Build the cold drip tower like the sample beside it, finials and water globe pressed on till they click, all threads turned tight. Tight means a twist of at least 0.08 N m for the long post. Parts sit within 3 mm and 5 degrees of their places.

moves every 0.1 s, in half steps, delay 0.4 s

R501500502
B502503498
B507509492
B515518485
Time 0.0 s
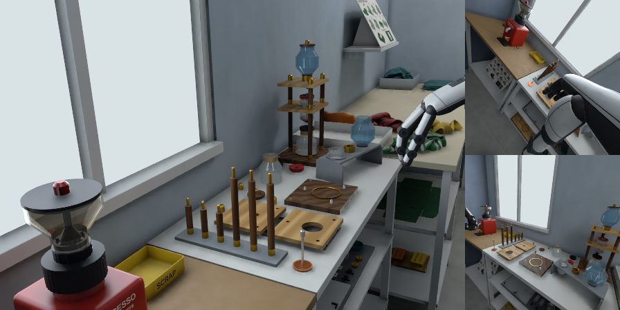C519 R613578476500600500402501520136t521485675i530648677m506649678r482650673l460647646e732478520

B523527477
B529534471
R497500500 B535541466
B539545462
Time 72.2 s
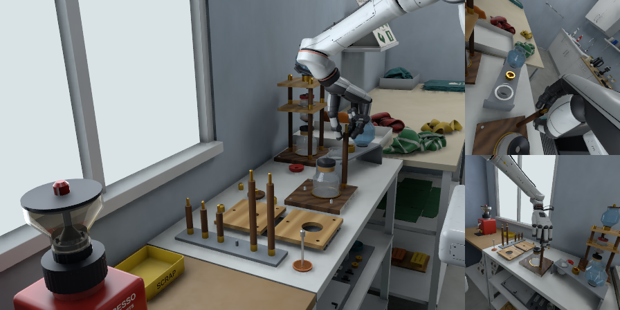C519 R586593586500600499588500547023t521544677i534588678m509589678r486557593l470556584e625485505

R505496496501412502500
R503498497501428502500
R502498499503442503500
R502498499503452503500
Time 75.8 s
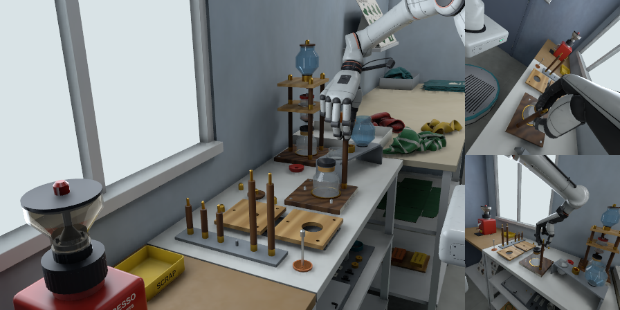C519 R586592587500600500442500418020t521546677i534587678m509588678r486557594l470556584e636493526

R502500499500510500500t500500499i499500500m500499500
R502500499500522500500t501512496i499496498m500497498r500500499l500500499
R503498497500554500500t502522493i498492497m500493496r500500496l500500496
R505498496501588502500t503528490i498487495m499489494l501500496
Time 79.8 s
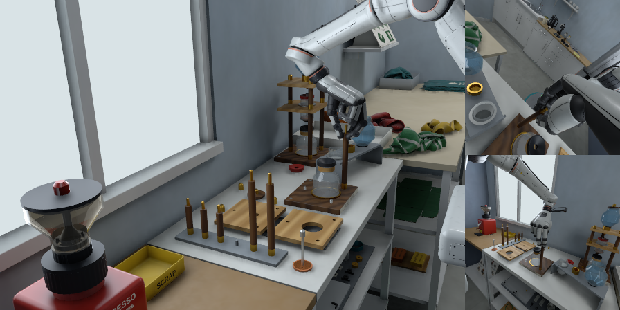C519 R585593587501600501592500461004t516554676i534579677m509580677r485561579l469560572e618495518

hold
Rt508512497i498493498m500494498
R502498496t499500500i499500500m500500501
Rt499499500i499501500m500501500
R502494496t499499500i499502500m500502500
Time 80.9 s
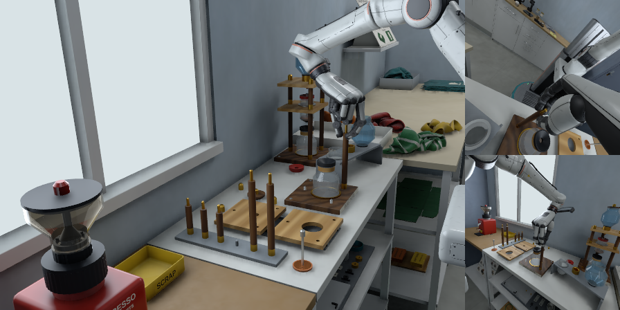C519 R586591587500600500578500437010t515551676i534582678m509583677r485561579l469560572e617499525

R449452436500450497500i499503500
R439460428500442497500t501499500r500500503l501500502
R435472426500440500500r500500503l500500502
R434482425500438500500r500500503l500500502
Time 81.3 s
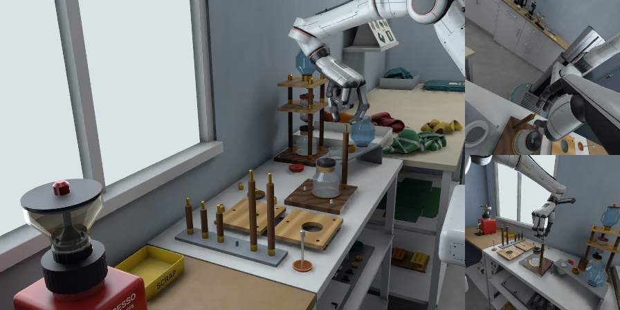C519 R584578585499600500581501442035t519539676i534595678m509596678r486557585l469557577e619495521

R433494423500438500500r500500503l500500503
R431500424500440500500
R431504424500440500500
R432504429498440501500l501499501
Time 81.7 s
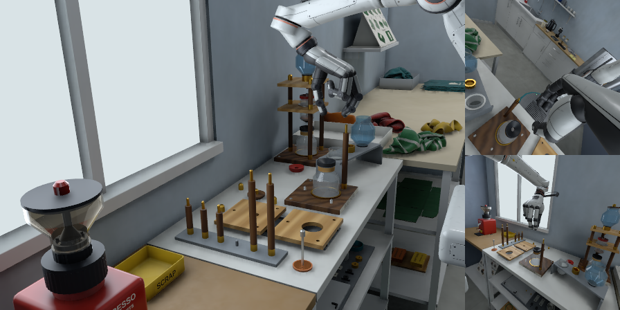C519 R571570570500600500598500480041t521536676i533598678m509598678r486557591l469556581e617489507

R434502427498440501500
R434502427498442501500
R430504426500440503500
R431504427500438503500
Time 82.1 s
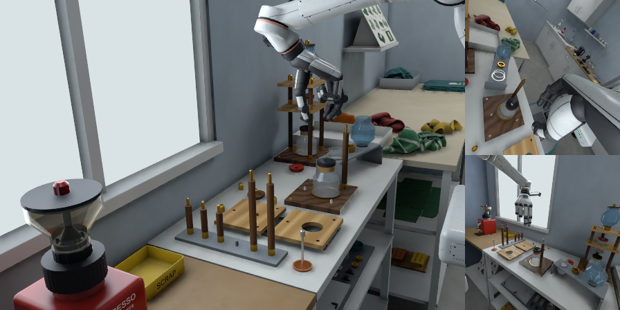C519 R556570554501600501596499527041t521535676i533598678m509598678r486557593l469556584e617486496

R434504427500440503500
R434504427500440503500
R434506425500438503500
R437508425497438503500
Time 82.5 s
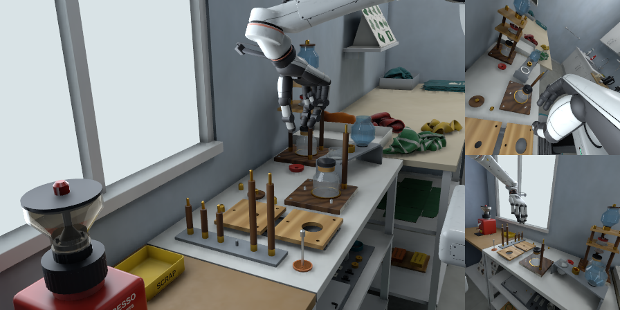C519 R540571537501600500573499568041t521535676i533598678m509598678r486557594l470555585e617485487

R440510422497440503500
R441510424498440504500
R445510426498442504500
R450512432498446504500
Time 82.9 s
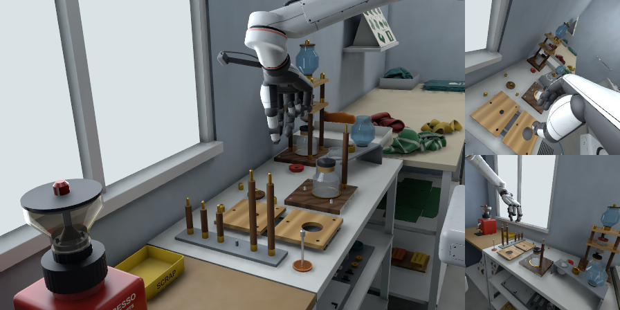C519 R525573520501600501534498594041t521535676i533598678m509598678r486557594l470555585e618484480

R469522458498466504500
R490530485497486503500
R500522500497496503500
hold
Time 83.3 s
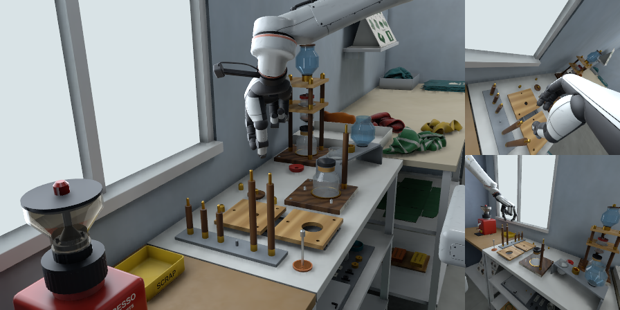C519 R512575503502600501488499599041t521535676i533598678m509598678r486557594l470555585e620483476

hold
hold
hold
hold
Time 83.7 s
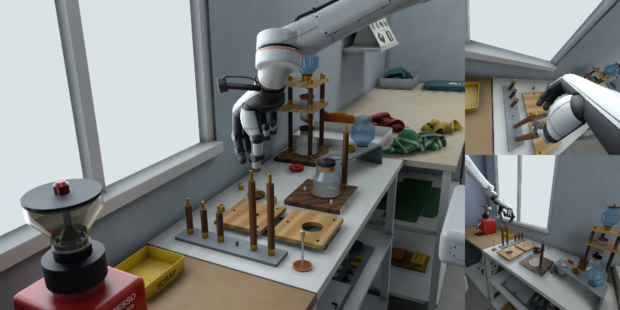C519 R508581496501600501471500596041t521535676i533598678m509598678r486557594l470555585e619483475

R504498505
R505498506
hold
hold
hold
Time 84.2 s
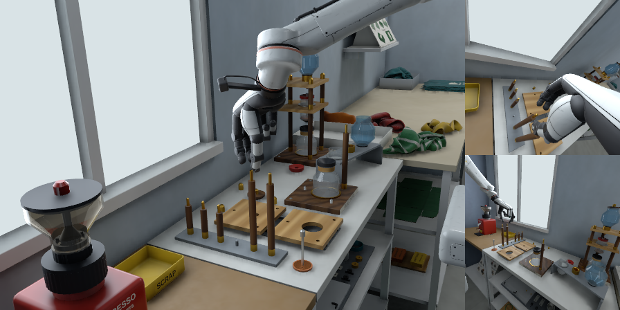C519 R507581497500600500472500596041t521535676i533598678m509598678r486557594l470555585e620483475

R501514502t500505500i500495500m500495500
R501528502
R504534502i500495500m500495500
R504532502t500504500i500495500m500495500
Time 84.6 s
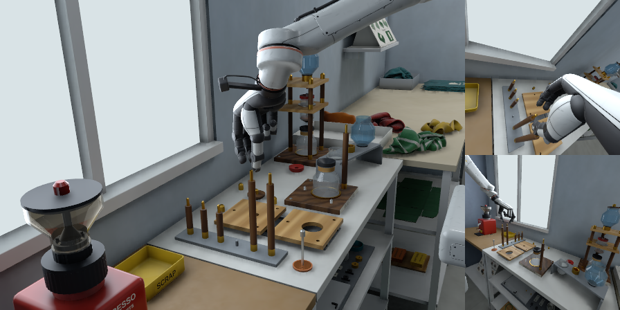C519 R508581497500600500472500596041t521535676i533598678m509598678r486557594l470555585e620483475

R504530502i500495500m500495500
R501528502t500504500i500495500m500495500
R501524502t500504500i500495500m500495500
R503522500t500504500i500495500m500495500
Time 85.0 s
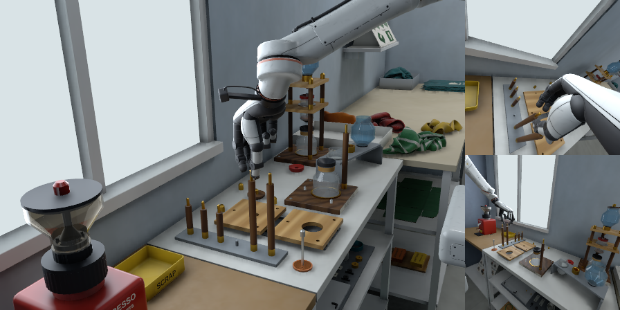C519 R508586497500600500472500596031t521540676i533593678m509593678r486557594l470555585e618484475

Rt500504500i500495500m500495500
R503502500t500504500i500495500m500495500
R503498500t500504500i500495500m500495500
Rt500504500i500495500m500495500
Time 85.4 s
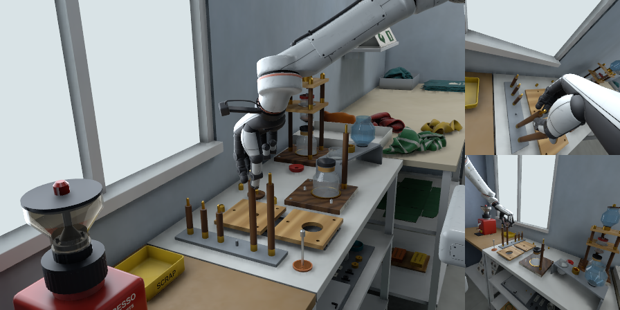C519 R507593498500600500472500596019t521545676i533586678m509586678r486557594l470555585e615485475

Rt500501500i500499500m500499500
Rt500508498i499497499m500497498r500500498l500501498
R503494500t501514495i499495497m500494496r500500496l501500496
R503474500t501518494i498492497m500492496r500500496l501501496
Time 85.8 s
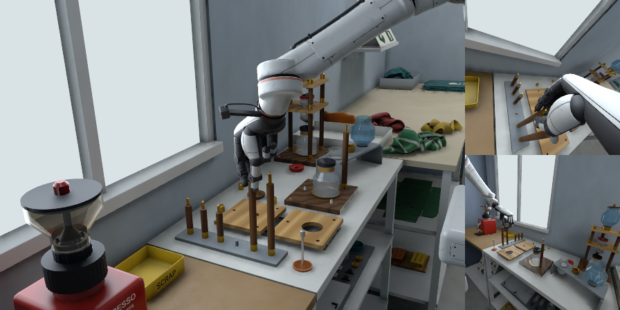C519 R508594498500600500472500596010t522548677i534580678m509580678r486557594l470555585e615485475

R502452506500498500500r500500496l501501496
R502434522500488500500i498491497m499491496r500500496l501501496
R499426540500476500500r500501496
R496418559500464500500r500501496l500501497
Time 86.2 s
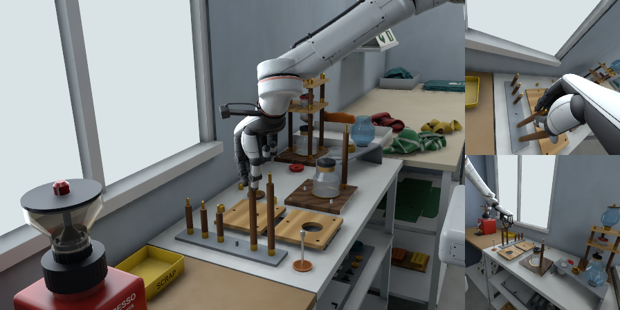C519 R508594497500600500472500596008t522550677i533579678m509580678r486557592l470556583e615485475

R497420569498458501500r500501496l500501497
R501424574500454503500
R503426577501452502500r500501496l500501497
R511442574501456502500
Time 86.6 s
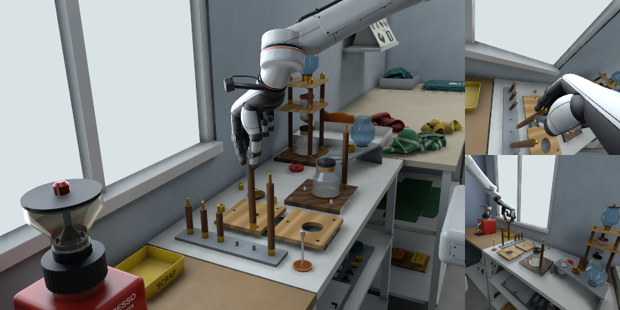C519 R507579503501600500459500591007t522551676i533579678m509579678r486558586l470557578e622482477

R517460569500458503500
R524472565500460503500r499502499l500501499
R528482560501464502500
R531492557501466502500
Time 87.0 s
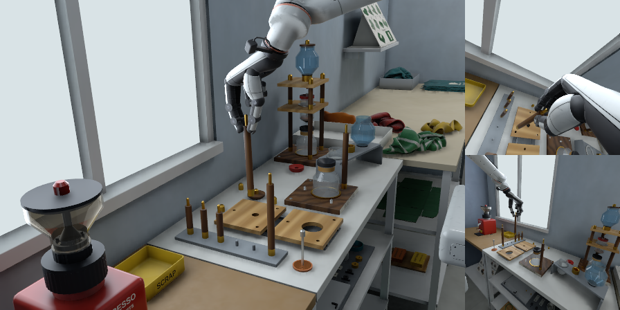C519 R506563519501600500430501572007t522551676i533579678m508579678r486558581l469558574e632479482

R534498555500466500500
R535504554500466500500
R538510554500466500500
R542514556500466500500
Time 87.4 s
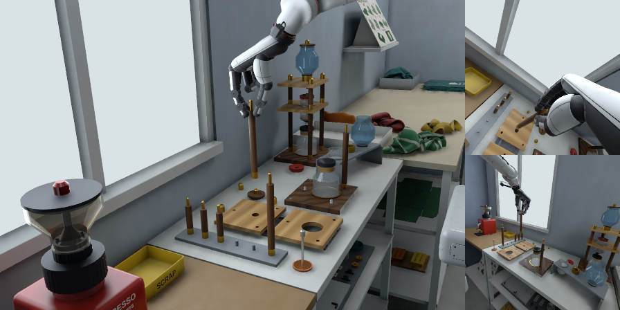C519 R511558533500600500412500547007t522551676i533579678m508579678r486560580l469559573e637478484

R544512557500464500500
R546514560500460500500
R548516566499458498500
R555518574499454498500
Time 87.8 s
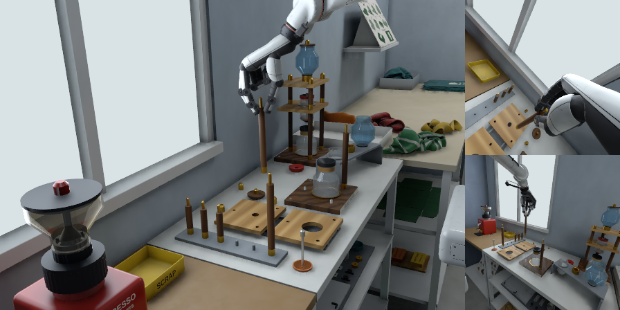C519 R518560545500600500403500523007t522551676i533579678m508579678r486560580l469560573e638478488

R558518579499450498500
R562520584499446498500
R562524584499444498500
R564534577500442497500
